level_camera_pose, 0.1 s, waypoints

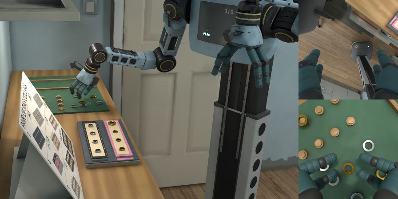R -282 597 1664, -41 91 13, 32 1 95, 38, tips 19 -27 112, 19 27 112, -19 27 112, -19 -28 112. L 251 284 1007, 0 100 0, -72 0 70, 112, tips 19 66 131, 19 -66 131, -19 -66 131, -19 66 131. Base. Camera 1494, 2 34 94, 100 -5 0
R430649666459591513532501595038t500500500i500500500m500500500r500500500 L563571502500600500428500570112t500500500i500500500m500500500r500500500 B500500500

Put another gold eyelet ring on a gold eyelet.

R429651666459591512532501595034t500503498i500498498m500497498r500503498
